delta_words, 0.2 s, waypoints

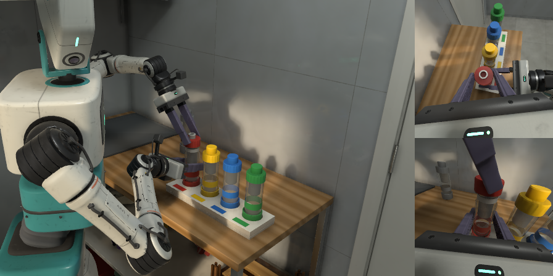R -24 601 1213, 58 31 75, 79 0 -61, 50. L -35 501 1206, 48 85 -24, -44 0 -90, 56. Camera 1547, 1 38 92, 100 -4 0

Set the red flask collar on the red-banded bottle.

R left 1 tipaway 0 close 12 L down 10 cw 18 tipleft 1 close 12
